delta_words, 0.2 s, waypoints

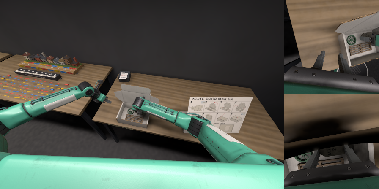R -10 753 437, 6 97 23, 98 0 -21, 70. L -266 618 460, 31 91 26, 82 -12 -57, 38. Base. Camera 782, 0 76 65, 100 0 0

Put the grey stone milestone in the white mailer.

R down 11 away 2 tipaway 0 close 4 L right 3 up 8 away 18 tipaway 5 cw 17 tipright 8 B500500500
